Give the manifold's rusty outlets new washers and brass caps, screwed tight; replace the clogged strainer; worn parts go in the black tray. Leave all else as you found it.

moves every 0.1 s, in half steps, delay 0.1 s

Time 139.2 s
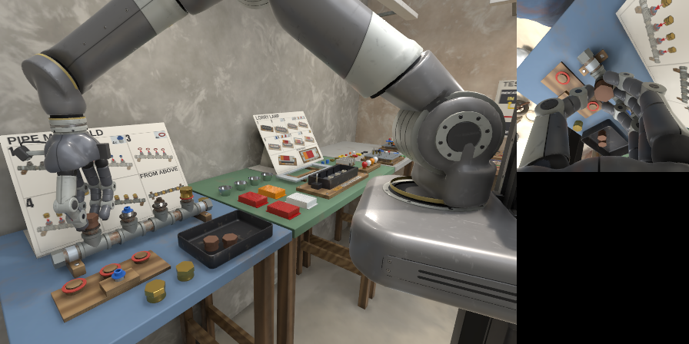C516 R407556383500600500478500598032t500474675i530509673m500529679r470509673e497448372

R500498504499394498500t500506498
R500498504500396500500t500506498
R500500504501394502500t500507498
R498498504500394500500m500498500
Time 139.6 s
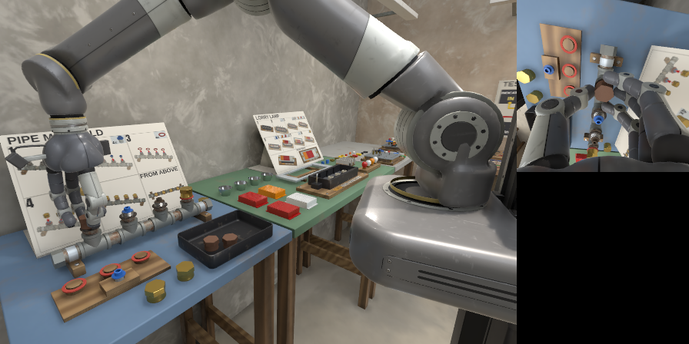C516 R407556383500600500410500543031t500475675i530509673m500529679r470509673e498448379

R498498504500396500500t500508497m500498499
R498500504500396500500m500497499
R497498502500394500500
R495498503500394500500t500508497
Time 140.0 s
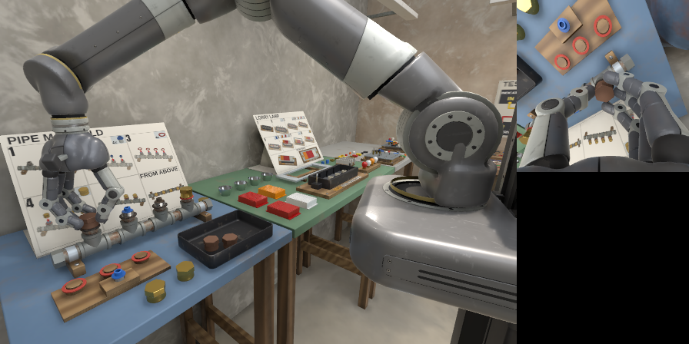C516 R408556384500600500403500475031t500475675i530509673m500529678r470509673e499449383

R496498500500396500500t500509497
R495498498500396500500
R495498498500394500500m500496499e501512530
R496498498498394501500t500509497
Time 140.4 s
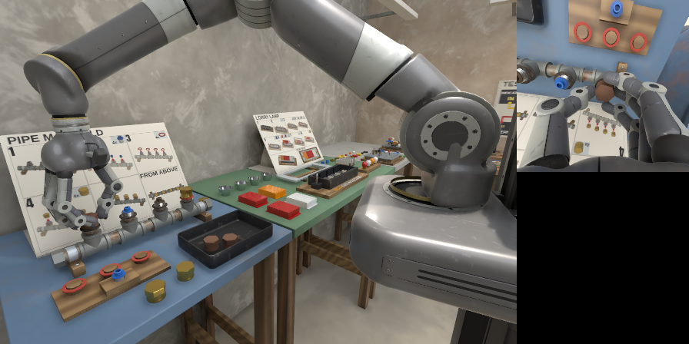C516 R407556385500600501458501409030t500476675i530509673m500529678r470509673e499452390

R498498497498396501500t500510497
R497498495500398500500
R499498494500398500500m500495499
R501498493500398500500
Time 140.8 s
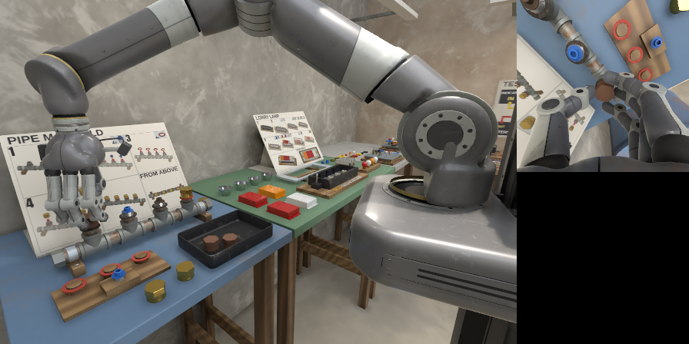C516 R407556385500600500534500406030t500476675i530509673m500530678r470509673e499454395

R502498495500402500500t500507496i500503500m500497499r500503500e500514521
R502498495500434500500t500498498i500517503m500505500r500517503
R503498494500472500500t500495498i500520504m500507499r500520504
R503498494500496500500t500493499i500518504m500507499r500518504
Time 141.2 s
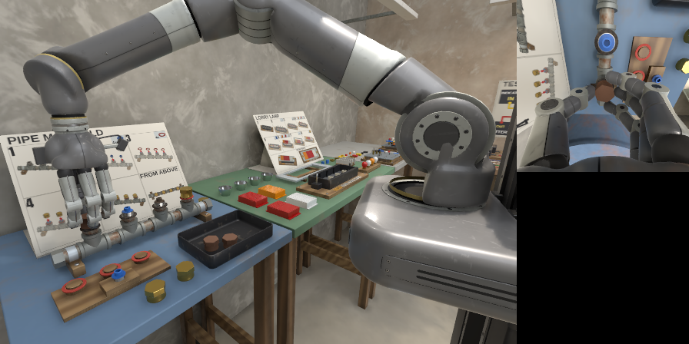C516 R407556385500600500574500432034t500474674i530517674m500531678r470517674e500456398

R501498497500510500500t500493501i500511503m500503500r500511503
R500500500500540500500t500493501m500499500
R500500500500576500500t500495502i500503501m500497501r500503501e498496492
R500500500500596500500
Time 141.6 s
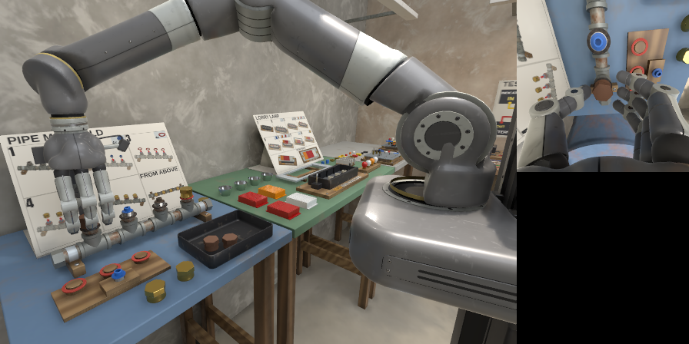C516 R407556384500600500558500418046t500467674i530531678m500535678r470531678e500455397

R500500500500600500500t500499501
R500498500500602500500i500501500m500499500r500501500
R500498500500602500500
R500500500500602500500
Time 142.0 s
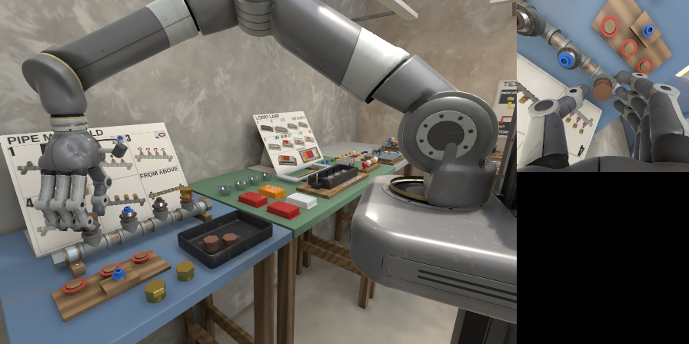C516 R407556384500600500475500403045t500465675i530533678m500533678r470533678e499453392

R501500502500602500500
R500498500500602500500
R500500500500602500500e498494485
R500500500500602500500
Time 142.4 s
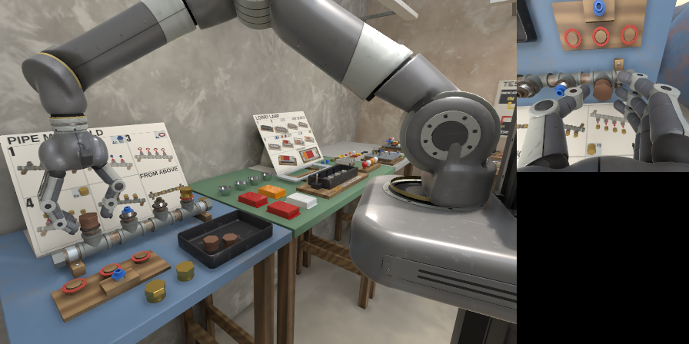C516 R407556384500600500414500450045t500465675i530533678m500533678r470533678e499451388

R503500501500602500500
R502498499500602500500
R500500500500602500500
R498500501500602500500
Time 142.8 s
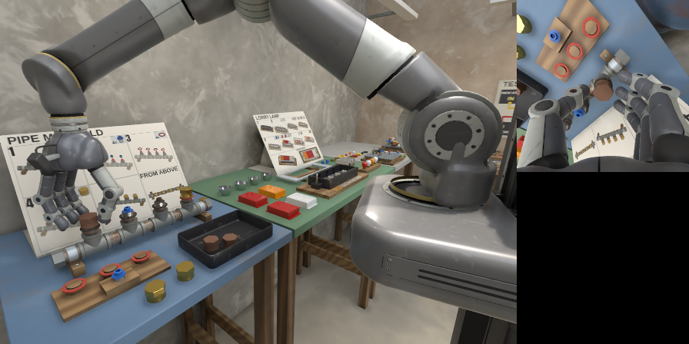C516 R407556384500600500403500526045t500465675i530533678m500533678r470533678e498449383

R500500500500602500500
R502500499501602502500
R502500499501604502500
R500498500500604500500
